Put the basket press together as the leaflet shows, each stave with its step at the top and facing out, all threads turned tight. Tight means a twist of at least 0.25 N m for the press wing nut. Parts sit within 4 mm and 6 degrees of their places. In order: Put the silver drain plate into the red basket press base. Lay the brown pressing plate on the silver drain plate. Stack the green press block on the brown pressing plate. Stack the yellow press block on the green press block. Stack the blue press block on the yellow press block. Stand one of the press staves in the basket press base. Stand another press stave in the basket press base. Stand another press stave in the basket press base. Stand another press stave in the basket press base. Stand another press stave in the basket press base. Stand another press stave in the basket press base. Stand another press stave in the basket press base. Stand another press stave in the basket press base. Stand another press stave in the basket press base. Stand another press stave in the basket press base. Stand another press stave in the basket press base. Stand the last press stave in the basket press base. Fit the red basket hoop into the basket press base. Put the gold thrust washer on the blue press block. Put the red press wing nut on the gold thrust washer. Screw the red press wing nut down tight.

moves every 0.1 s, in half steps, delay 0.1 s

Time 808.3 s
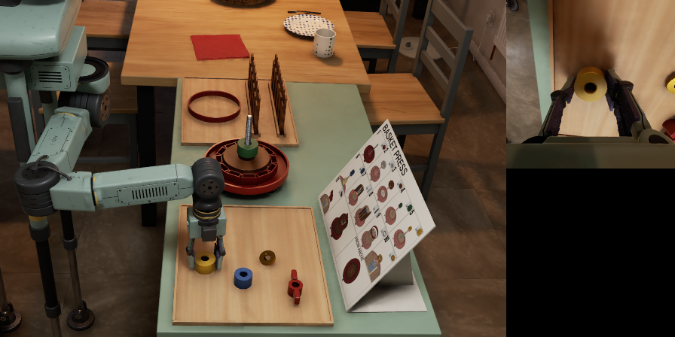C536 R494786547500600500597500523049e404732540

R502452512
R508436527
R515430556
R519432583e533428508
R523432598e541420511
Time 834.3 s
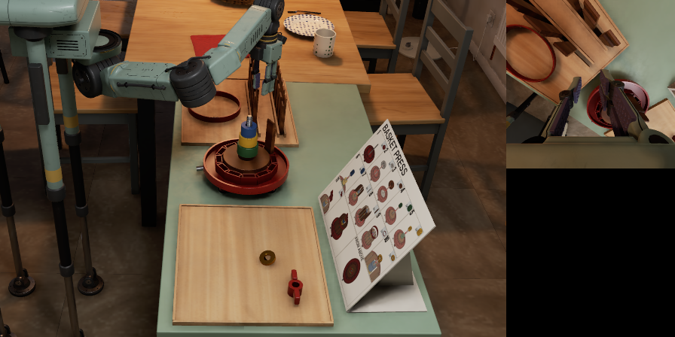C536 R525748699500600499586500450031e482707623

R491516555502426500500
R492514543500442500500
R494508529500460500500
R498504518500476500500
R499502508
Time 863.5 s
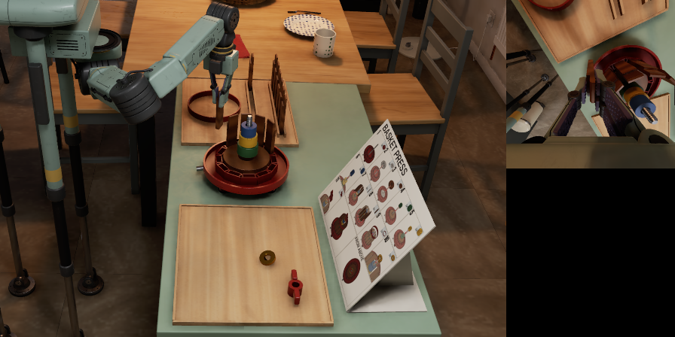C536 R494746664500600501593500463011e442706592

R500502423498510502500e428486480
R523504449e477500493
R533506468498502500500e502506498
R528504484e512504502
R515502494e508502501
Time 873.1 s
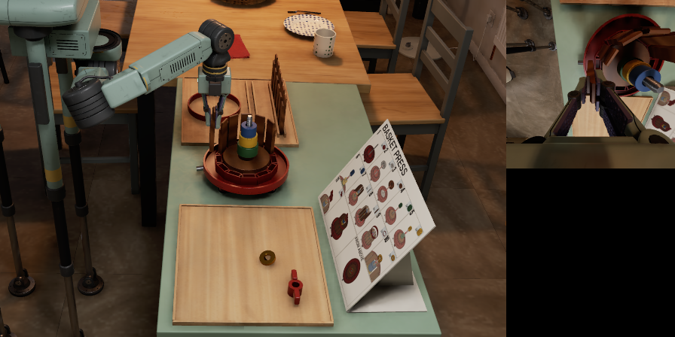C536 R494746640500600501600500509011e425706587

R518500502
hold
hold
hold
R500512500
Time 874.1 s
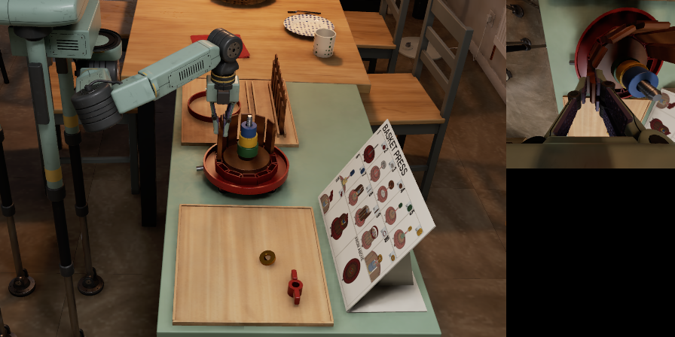C536 R498754641500600500600500509011e427710586

R500528500
R500522500
R500512500
R500508500500500500520
R500502500
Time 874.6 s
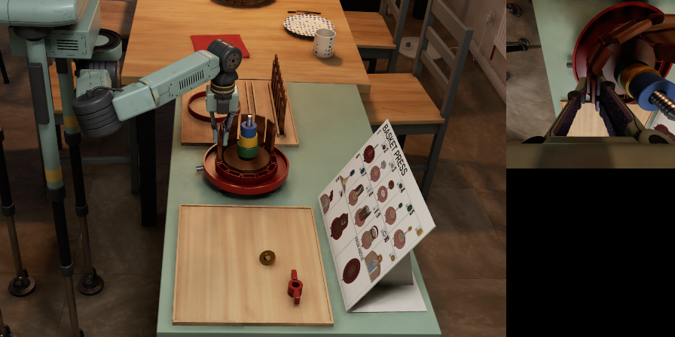C536 R498759641500600500600500509011e427712586

hold
hold
hold
hold
hold
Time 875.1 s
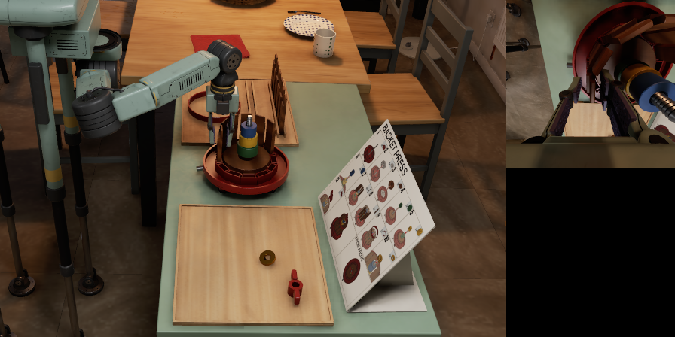C536 R498759641500600500600500509031e427712586

hold
hold
hold
R500488500
R500472500
R500448500
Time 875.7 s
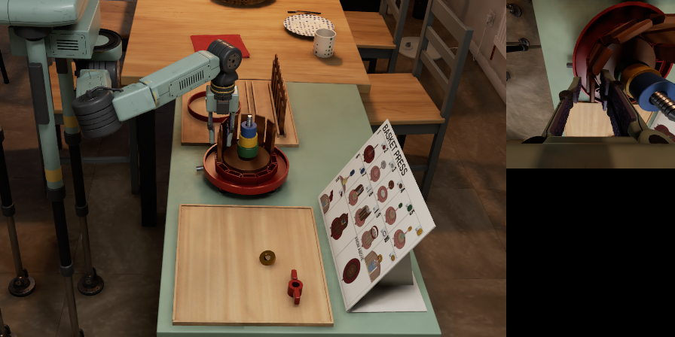C536 R498758641500600500600500509031e427711586

R502428502
R509414511
R519414525
R536422547
R552434567
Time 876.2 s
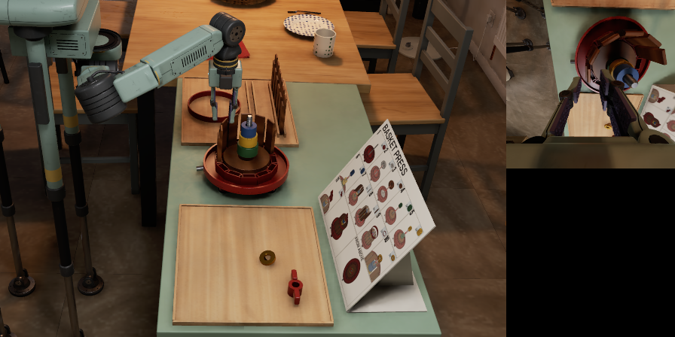C536 R500737644500600500600500509031e434699592

R562470581500502500500
R567506586
R571530590
R569544590e583494555
R567548588500502498500e581504557
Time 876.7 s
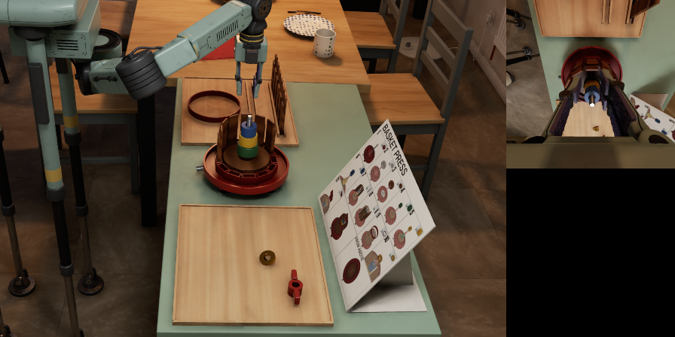C536 R518735667499600500600501508031e458693606

R569548588e593536559
R571550588e593548563
R567550586
R560544581
R550538567500502498500
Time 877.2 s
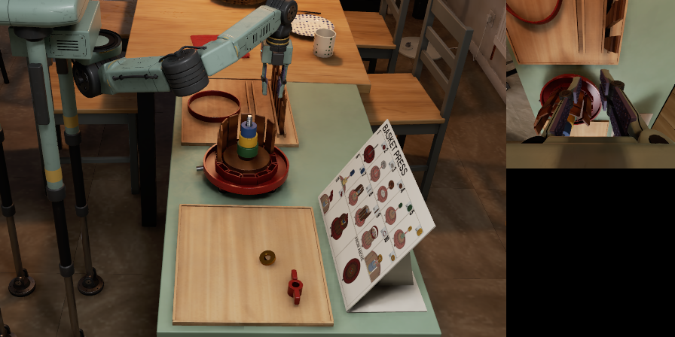C536 R535746688499600500600501507031e477700621

R536526545
R523518527
R511510511
hold
hold
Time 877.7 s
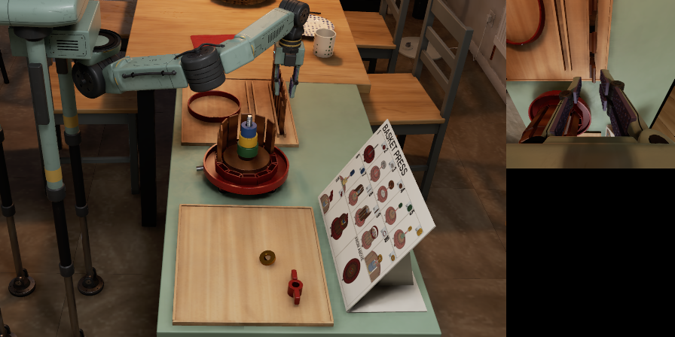C536 R543752699499600500600501507031e485703631

hold
R502508500
R502518500
R502530500
R502540498
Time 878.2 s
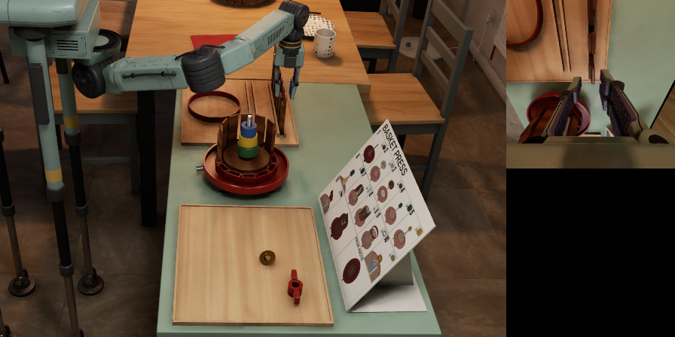C536 R543755699500600500600500507031e486705631

R502544498
R500544500
R500534500
R500524500500500500469
R500512500
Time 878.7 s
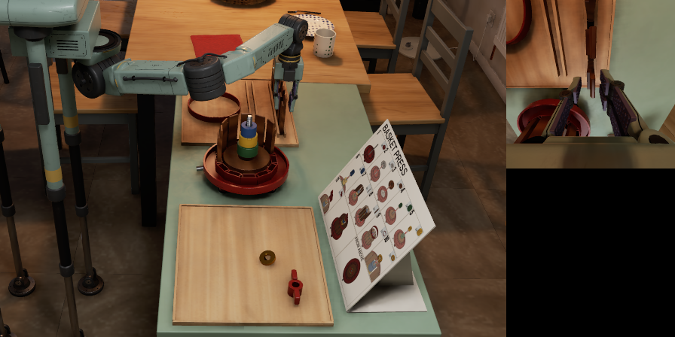C536 R544765699500600500600500506031e487709629

R500506500
hold
hold
hold
hold
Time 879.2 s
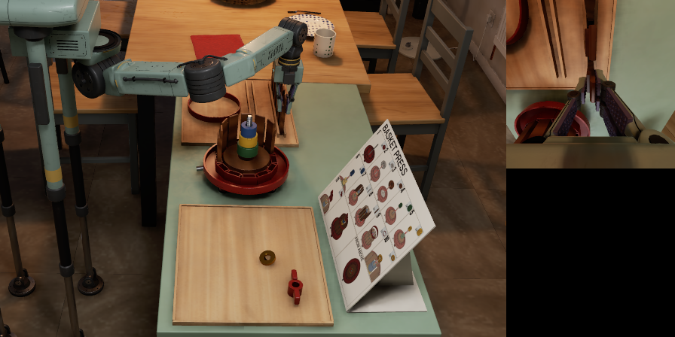C536 R544767699500600500600500506012e487710629

hold
R500488500
R500472500
R498450500
R492438497500498500500
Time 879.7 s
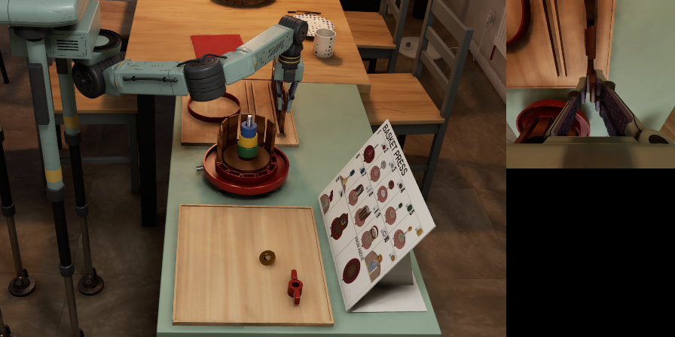C536 R544763699500600500600500507011e486707630

R476440483500496500500
R456452470500492500500
R434464453500488500500
R415470440500484502500
R406478435500484502500
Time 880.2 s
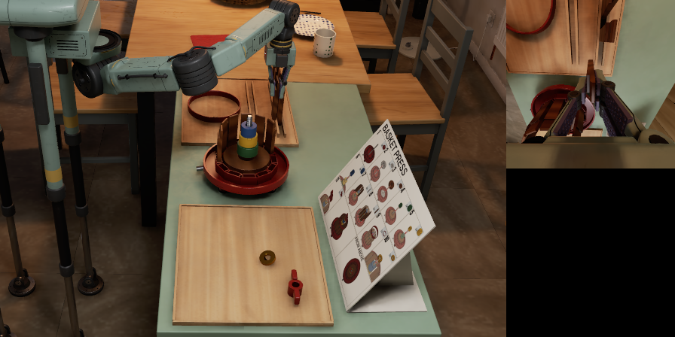C536 R532749691501600500599499514011e475701618

R402484434500484502500
R398490432500482502500
R398494432499482504500
R400500430499482504500
R405502427499482504500
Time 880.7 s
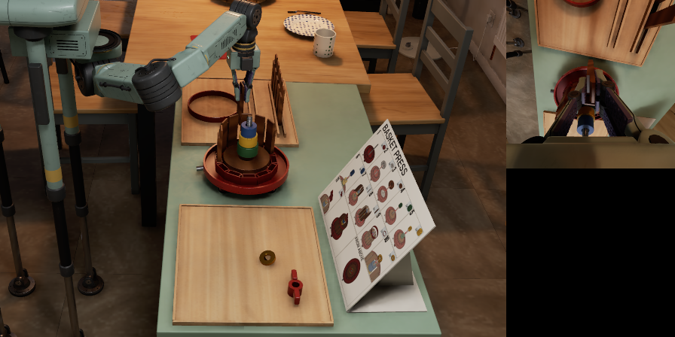C536 R505746673501600500595499530011e452703598

R414500418500482502500e388514445
R426500405500480502500e371504453
R449500396499482504500e374500465
R471502387499482504500e380498478
R493502388500482502500e409500490
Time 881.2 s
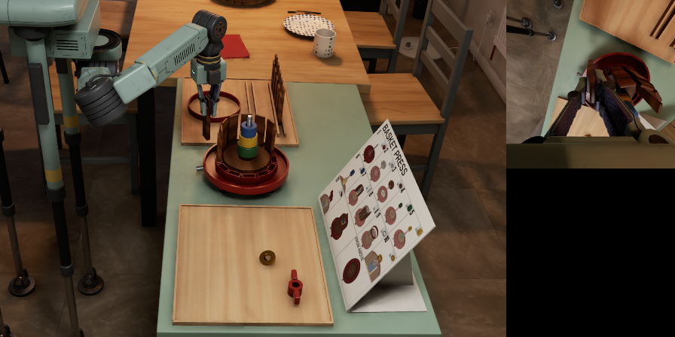C536 R486746648500600501589499546011e420706587

R512500397498484500500e436494497
R532500424498486500500e477482505
R548502458498490500500e515484506
R556504489498494500500e544490506
R557504510
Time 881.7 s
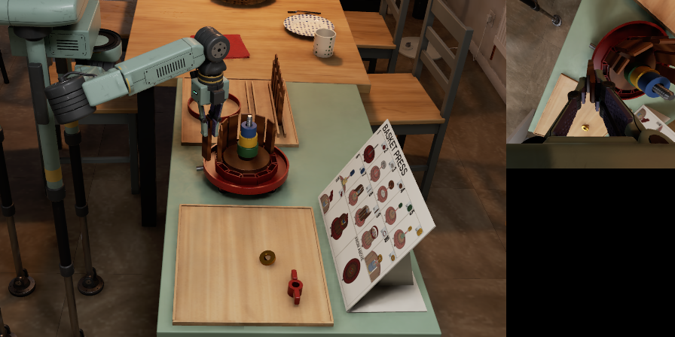C536 R493746628500600500582500557011e417703587

R545504514498498498500
R533504512
R517502506
hold
hold
